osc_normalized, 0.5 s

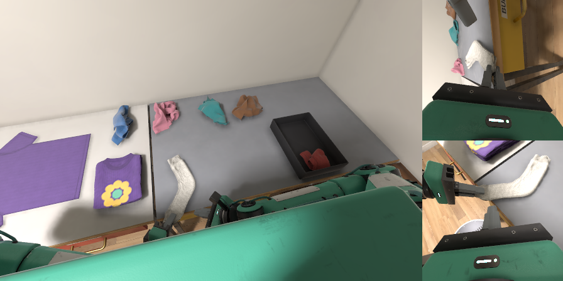R 295 -8 863, 38 66 -65, 87 -50 1, 0. L 307 88 817, 75 -41 -52, -45 25 -85, 7. Base. Head -12 54. Camera 125 -15 1512, 57 -12 -81, -21 -98 0

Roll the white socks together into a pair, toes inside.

[0.000, 0.000, 0.000, 0.000, 0.000, 0.000, 1.00, -0.003, 0.005, -0.012, 0.001, 0.006, 0.000, 0.91, 0.000, 0.000, 0.000, 0.000, 0.000]
